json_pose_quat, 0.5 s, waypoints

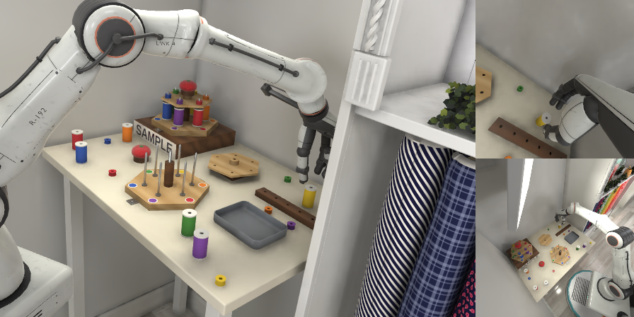R 663 -455 99, 0 0 -100, 91 -42 0, 52, tips 21 30 176, 34 103 178, 9 103 178, -14 57 94, -31 55 85. Camera -412 -619 587, 86 30 -41, 37 -92 12
{"arm": {"position": [0.663, -0.455, 0.099], "rotation": [0.000, 0.844, 0.537, -0.001], "gripper": 0.052, "thumb": [0.021, 0.030, 0.176], "index": [0.034, 0.103, 0.178], "middle": [0.009, 0.103, 0.178], "ring": [-0.014, 0.057, 0.094], "little": [-0.031, 0.055, 0.085]}}

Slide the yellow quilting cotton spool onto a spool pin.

{"arm": {"position": [0.665, -0.457, 0.096], "rotation": [0.004, 0.844, 0.536, 0.000], "middle": [0.009, 0.104, 0.178], "little": [-0.030, 0.055, 0.085]}}
